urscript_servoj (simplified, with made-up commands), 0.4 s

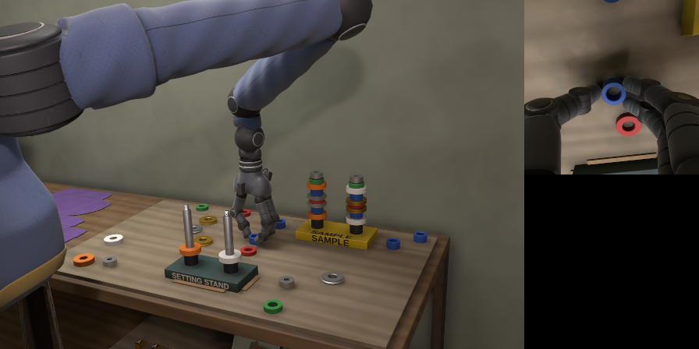R joints 102 36 -127 101 -59 4 -101, 759 -250 39, -1 0 -100, -28 -96 0, 28, tips 0 -25 176, 15 24 178, -15 26 178. Torso joints 785. Base. Camera -484 -818 612, 88 38 -29, 38 -92 -5
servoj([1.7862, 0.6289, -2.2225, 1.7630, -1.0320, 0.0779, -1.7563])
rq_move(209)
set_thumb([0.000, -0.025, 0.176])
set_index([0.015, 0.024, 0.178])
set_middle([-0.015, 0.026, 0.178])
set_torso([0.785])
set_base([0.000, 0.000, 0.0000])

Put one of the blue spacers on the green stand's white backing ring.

servoj([1.7820, 0.6292, -2.2229, 1.7635, -1.0278, 0.0713, -1.7566])
rq_move(227)
set_thumb([0.000, -0.016, 0.173])
set_index([0.015, 0.016, 0.176])
set_middle([-0.015, 0.021, 0.176])
set_base([0.000, 0.000, 0.0003])
